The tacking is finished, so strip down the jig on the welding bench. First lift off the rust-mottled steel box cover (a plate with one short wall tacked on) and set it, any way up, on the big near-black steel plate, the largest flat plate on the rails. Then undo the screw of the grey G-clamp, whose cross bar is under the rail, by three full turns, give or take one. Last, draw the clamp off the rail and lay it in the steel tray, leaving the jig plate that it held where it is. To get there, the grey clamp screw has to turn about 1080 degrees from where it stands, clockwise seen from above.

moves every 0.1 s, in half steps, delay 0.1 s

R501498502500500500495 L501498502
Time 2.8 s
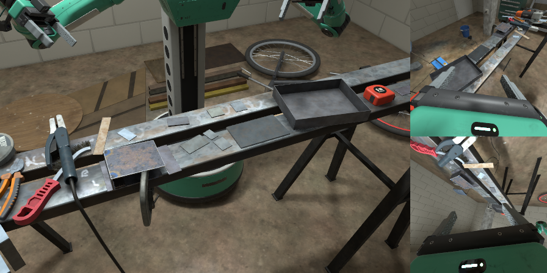C541 R407609464571559462513542590110e350640549 L573609513465553423416519551110e633649603

R507500491502498501500
R517504476505492504489
R531510455509486505500 L501500502
R546516434513484504490
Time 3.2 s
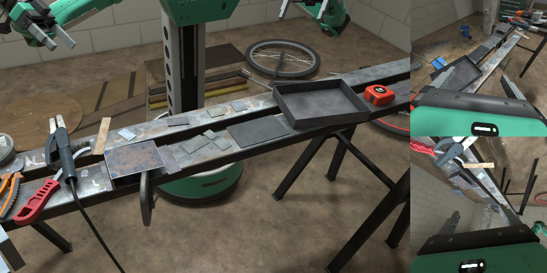C541 R409610460572561467509540591094e350637547 L572609513465553423416519551110e633649602

R551522423515484500500
R551526421513486497489
R551532423508492488500
R552538427500498477490
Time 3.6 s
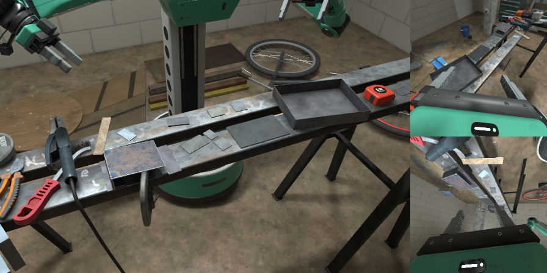C541 R420616443575564482498530595073e347616536 L573609513465553423416519551110e634649603

R546544434493506467500
R539544442488514461489e501442488
R532546453488522463500e502462494
R525544461489528466490
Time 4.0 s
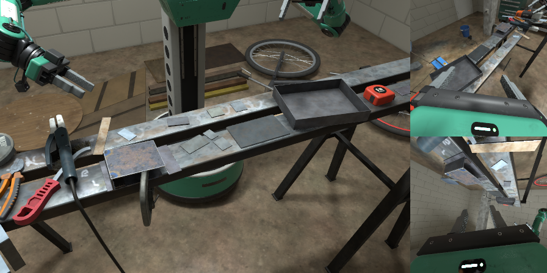C541 R429625430586544475511533594052e347599531 L572609513465553423416519551110e634649603

R523546471494534469500e500502500
R521546477500540471500e498510506
R515550483507548475500e495532511
R507554490514554481500e492550521
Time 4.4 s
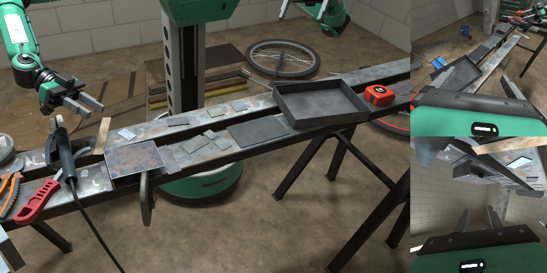C541 R433636423584525452541529586042e347597530 L573609513465553423416519551110e634649602

R504550495517558484500e494554521
R501542496518558486497
R502532492520556487500
R501528488522554488500
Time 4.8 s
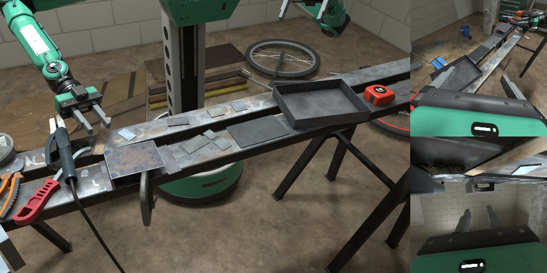C541 R434646421561525425575513565039e346607534 L572609513465553423416519551110e634649602

R500522485519546491500
R499520487516534494500
R500514494511520497500
R500504500
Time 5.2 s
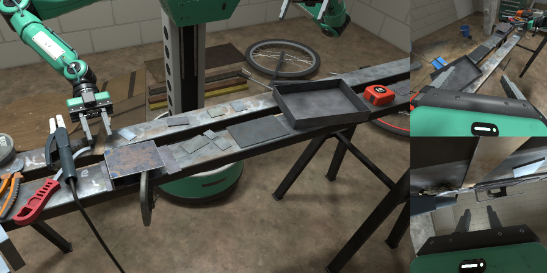C541 R434652417538533414591501541039e349615531 L573609513465553423416519551110e634649602

hold
R501498504500502500500
hold
hold
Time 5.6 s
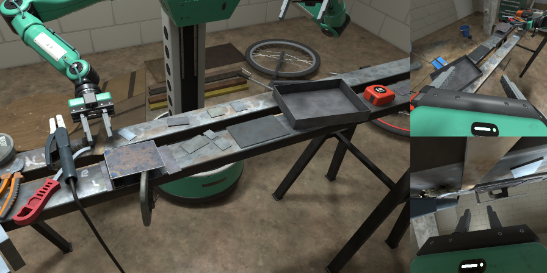C541 R435652417536534413592500539039e350616530 L573609513465553423416519551110e634649603

hold
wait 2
R498496506
hold
hold
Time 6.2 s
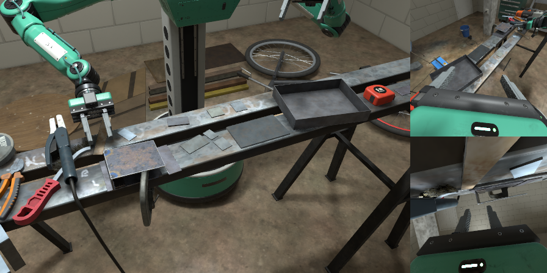C541 R434652417536534413592500538039e350616530 L573609513465553423416519551110e634649603

hold
R503508497
R505522491
R507534483
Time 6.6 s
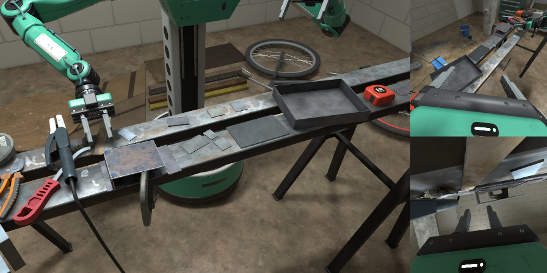C541 R435653417536534413592500539039e350617530 L573609513465553423416519551110e634649602

R509536476
R513528470
R515516469
R513508475
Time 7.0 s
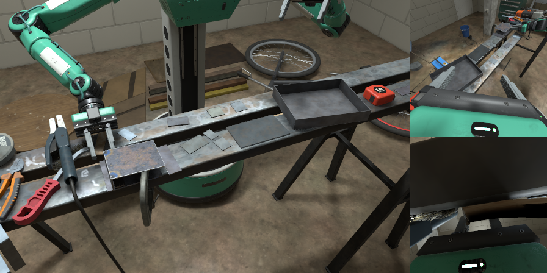C541 R437660411536534413592500539039e354627527 L573609513465553423416519551110e634649602

R509506484
R504500493
hold
R500498500500500500461
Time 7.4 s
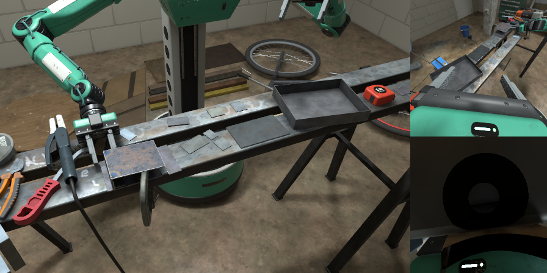C541 R439662407537534413592500539039e357630524 L573609513465553423416519551110e634649602

R499498502
hold
hold
hold
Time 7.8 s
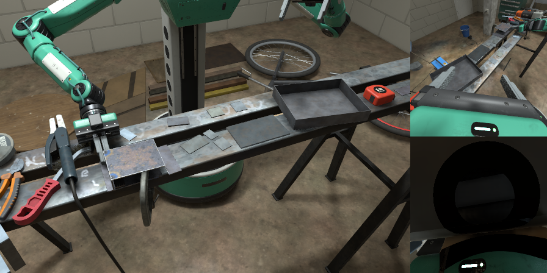C541 R439662407536534413592500539003e357630524 L573609513465553423416519551110e634649603

hold
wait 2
R499488504
R499476504e501496498
R501450502
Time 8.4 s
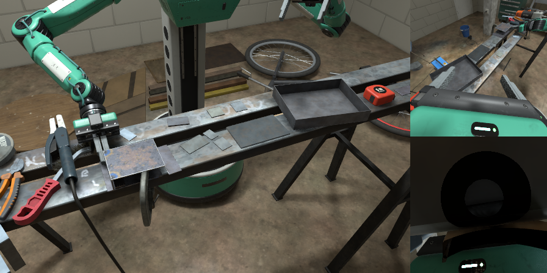C541 R439661407536535414592501539003e357629524 L573609513465553423416519551110e634649603

R507432504
R535430516495500503500
R566446531492500508500
R589466540492498508500
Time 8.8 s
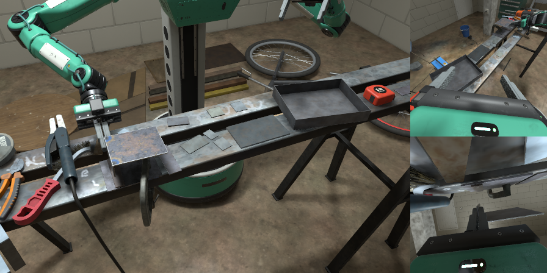C541 R443650409535535413592504539003e356625522 L572609513465553423416519551110e634649603

R596480542494496507500
R600488543495494505500e551562473
R600490543493494502500
R600490545493494502500
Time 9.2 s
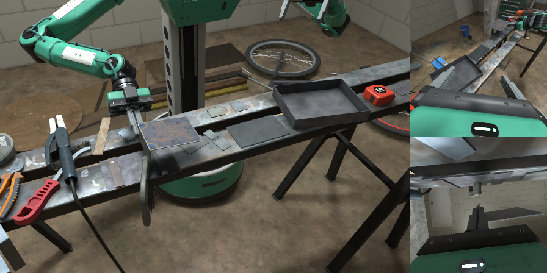C541 R463646418535534413591511541003e364634517 L573609513465553423416519551110e634649603

R599490547494494500500
R599492547496494501500
R597494546496494501500
R599494547495494503500e580552473
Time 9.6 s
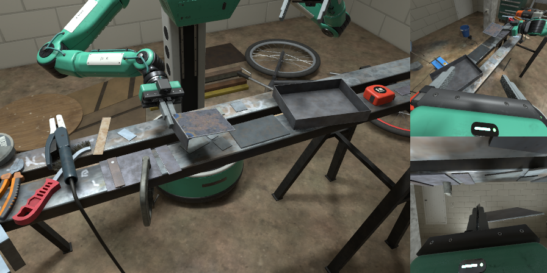C541 R484645427538532413589515544003e377645511 L573609513465553423416519551110e634649603

R597496548495494503500e585552478
R596498550496496501500
R594500549495496503500
R595508547496496505500
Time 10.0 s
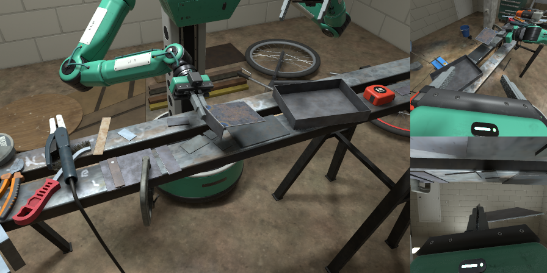C541 R504645437539531413587519546003e394656506 L573609513465553423416519551110e634649603

R589516544498498506500
R569524536498498506500
R545526525498498506500
R521516512
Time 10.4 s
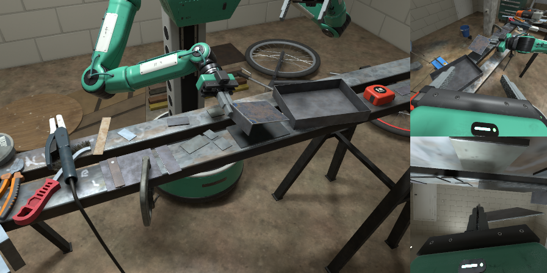C541 R521650445539532413585525547003e411662504 L573609513465553423416519551110e634649603

hold
hold
hold
hold
hold
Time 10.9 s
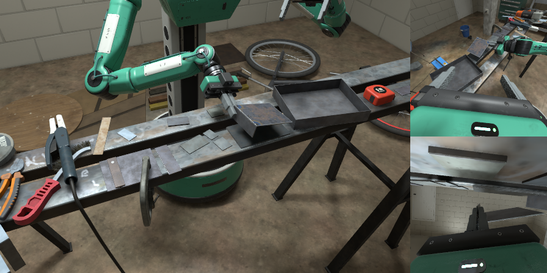C541 R523651446539533414584526547003e414663504 L573609513465553423416519551110e634649603

R498496501
hold
R498496501501502498500
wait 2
R498510501
R498524501
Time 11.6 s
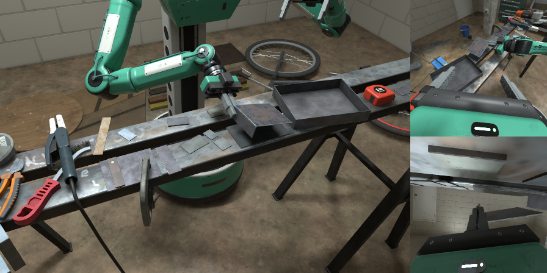C541 R523651446538533414584526547003e414663504 L573609513465553423416519551110e634649603

R497530503498500499500
R497526503
R495528503
R496526501
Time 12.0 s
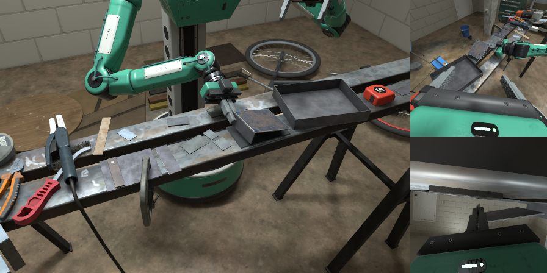C541 R523658446537533413584527547003e413665506 L573609513465553423416519551110e634649603

R498516501
hold
hold
R499506502496500499519 L499478498500502500500
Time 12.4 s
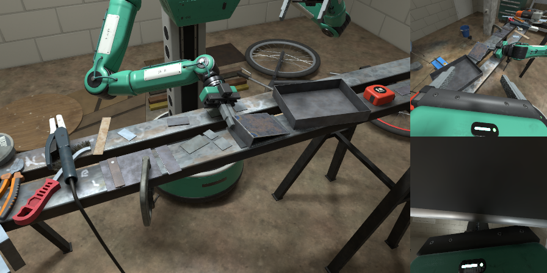C541 R522661446537535414584526547003e413665507 L573609514465553423416519551110e634649603

R499506504 L497454495499506502500
R495504509 L498426493501508504500
R493500517 L498408491501510504500
R489496524e494512515 L498398491501510504500
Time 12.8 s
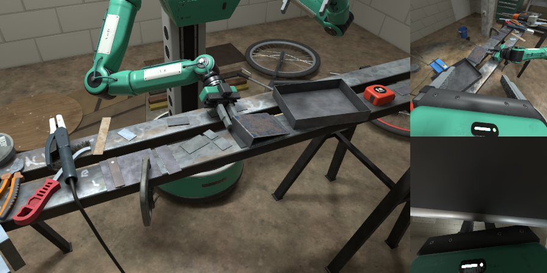C541 R522661446538534414584526547022e412666507 L573601512461552424418518554110e635644597

R488490528 L496396491501512504500
R486484535 L496396491501512504500
R483478539498502493505 L498398491501512504500e491434435
R477474545498508464500 L498398491500510506500
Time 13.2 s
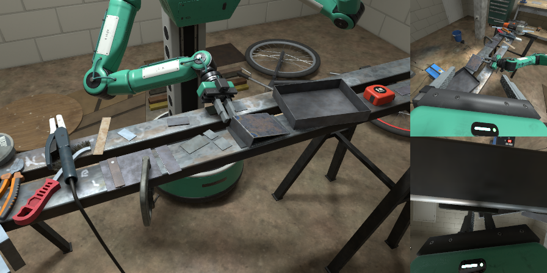C541 R520659451538533414584526547022e410667509 L573579510453552428422514561110e636629582

R470468548498514433510 L498398491498510506500
R464466546499512415500 L496398491499510504500
R459464541498508410505 L498398491501510504500
R455466533503502409500 L498398491501510504500
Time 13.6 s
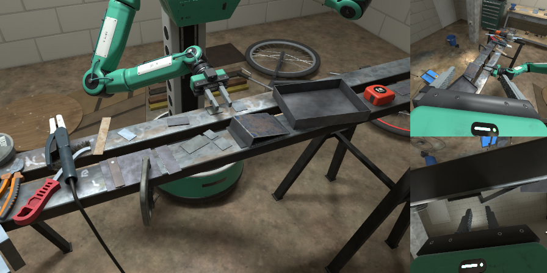C541 R514653461541517411591490540032e405675522 L573558508446550433427511567110e634614571

R454470529507498408505 L498402491501510504500e475430456
R453474528511490408500 L498418493499510504500
R453480526515484409505 L497442495499506504500
R451480526521478410500 L498468499
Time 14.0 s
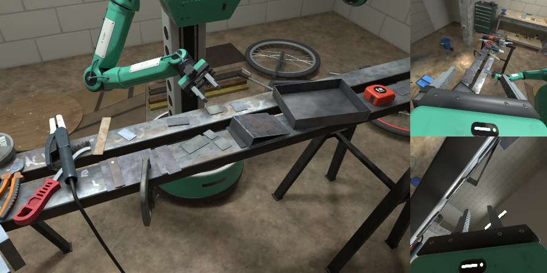C541 R505647467546494411564434538042e398684545 L573538506439549438432508573110e630599562

R449480525527472412503 L501488502
R450478523528466414500
R451478519529464419500
R453480520528460423500
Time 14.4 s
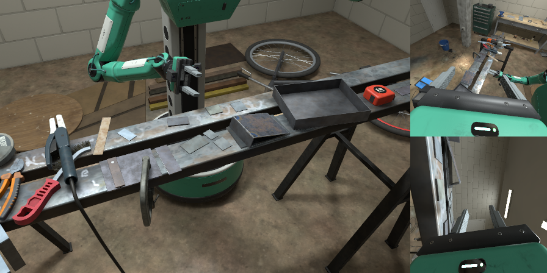C541 R494642471553478418503404528050e395687568 L573534506438548438433508573110e629595561

R455480520526456424500
R459482522523452425500 L498498501
R464484519521452431500
R473486513518458445500
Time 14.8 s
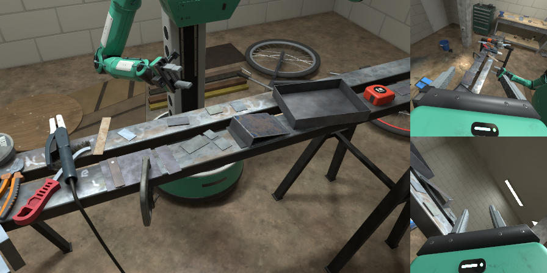C541 R486639475560464429452412504050e397688583 L573535506438548438433508573110e629596561

R485490510511468460500
R494494507506484479500
hold
R499498502500500500500
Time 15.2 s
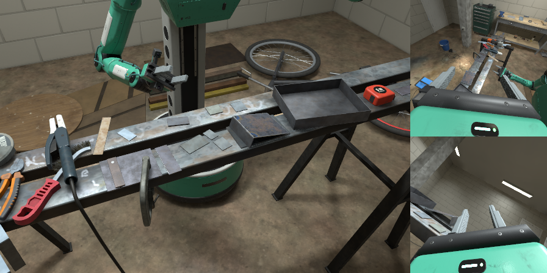C541 R481637477562449440426437477050e396688584 L573534505438548438432508573110e629595561

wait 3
L499498504
R501500502
hold
hold
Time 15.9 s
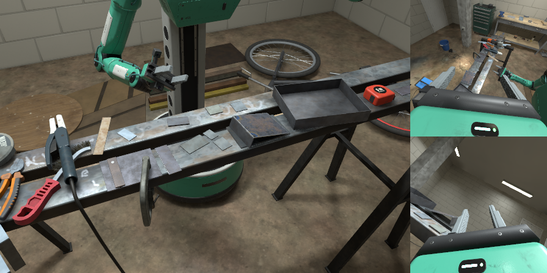C541 R481637477562449440426437477050e396688584 L573534506438548438432508573110e629595561

hold
R498500501
R498504501 L497504503
R499512502e499510496 L497510503e500514500
R499518502e499520496 L499518502e498522499
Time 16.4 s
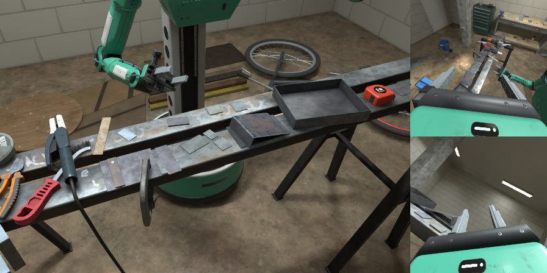C541 R481637477562449440426437477050e397688585 L573535506438548438432508573110e629596561

R500524500e500530494 L499524502e499528498
R500530500e501534496 L499530502e498534499
R499538502e501540496 L499536502e500540500
R499542504e501544498 L499542502e500544500
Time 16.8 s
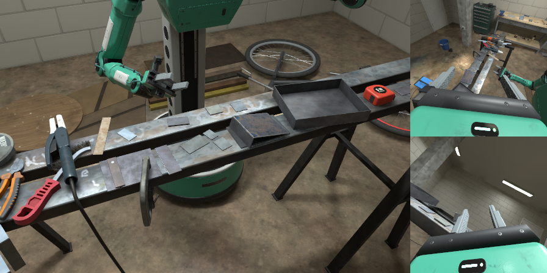C541 R482644477562449440426437477050e396693584 L573541506438548438432508573110e629601561

R498548501e502546501 L497548503e500550500
R498554501e506546502 L497554503e501556502
R499550502e504546501 L499550502e501552502
R499544502e501544498 L499546502e500548500
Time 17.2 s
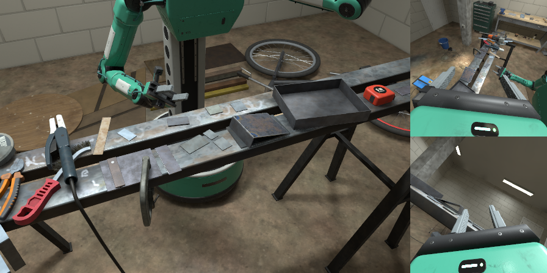C541 R481655477562449440426437477050e397702585 L573552506438548438432508573110e629612562

R499540502e499542496 L499540504500502500500e498544499
R499540502e501542496 L497540503e500544500
R499540502e501544496 L498540501e500544500
R499542502e501544496 L499542502e500544500
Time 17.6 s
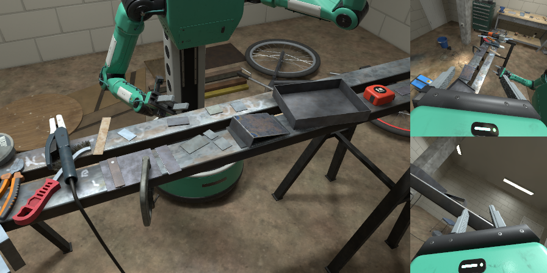C541 R482664477562449440426437477050e397712585 L573562506438548438433508574110e629621562

R499540502e499544496 L499540502e499544498
R499540502e501544496 L499540502e498544499
R498542501e502544499 L499542502e500546500
R498542501e501544498 L499542502e500544500
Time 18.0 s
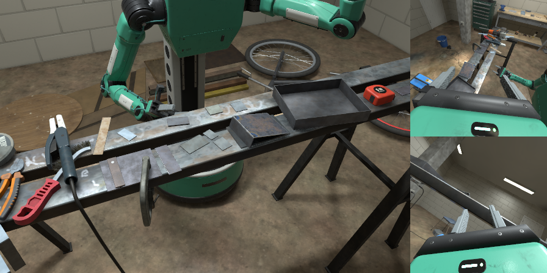C541 R482673477562449440426437477050e397721585 L573571506438548438433508574110e629630562

R499544502e501544498 L499544504e500546500
R499542502e501544496 L497542503e500544500
R499540502e501544496 L498540501e499542498
R499542502e501544496 L499540502e499544498
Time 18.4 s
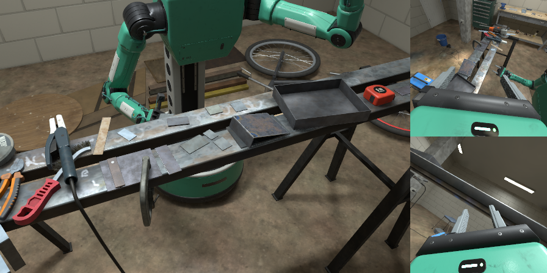C541 R481683477562449440426437477050e397730585 L573580506438548438433508574110e629640562

R500542500e501544496 L499542502e500544500
R500540500e501544496 L499540502e500544500
R499540502e501544498 L499542502e500544500
R498542501e501544498 L498542501e498544499
